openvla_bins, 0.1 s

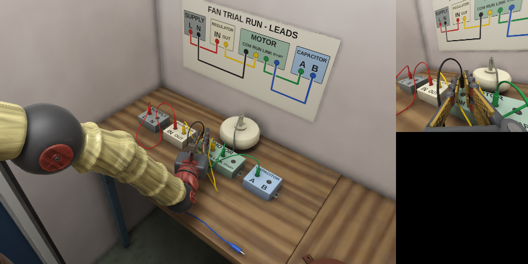R 16 14 1022, 23 -58 78, 97 16 -17, 10. Base. Camera 1597, 1 -75 -66

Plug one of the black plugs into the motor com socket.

128 130 128 128 128 128 1 128 128 128
